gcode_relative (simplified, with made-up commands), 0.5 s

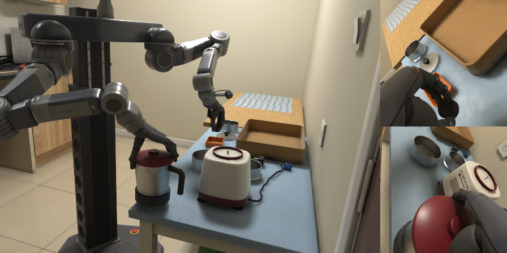R 422 -53 142, 0 0 -100, 9 100 0, 96, tips 15 -10 122, 21 120 114, 4 117 118, -13 116 116, -28 113 96. L 257 391 135, 0 0 -100, 30 -95 0, 22, tips 14 -28 124, 24 -66 125, 7 -65 125, -10 -43 56, -22 -42 51. Base. Camera 1133 -526 516, -72 63 -29, 65 76 5

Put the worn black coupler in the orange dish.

T2 G91 G1 X-77.7 Y63.0 Z-38.7 A-0.2 B0.2 C5.1 S7.3
T2 M100 (thumb) 1.5 -3.4 -1.4
T2 M100 (index) -0.3 1.3 -0.4
